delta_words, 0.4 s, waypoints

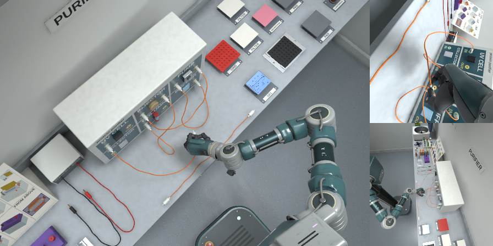R 47 1392 349, -15 61 78, -94 16 -31, 3, tips 18 33 106, 19 57 108, 6 45 63, -10 43 56, -22 41 51. Base. Camera 1483, 1 96 28, 100 -1 0

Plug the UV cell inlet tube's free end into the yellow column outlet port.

R left 49 up 13 away 48 tipaway 1 ccw 24 tipright 7 close 3t502525482i505476480m500500500r500500500l500500500 B500500500
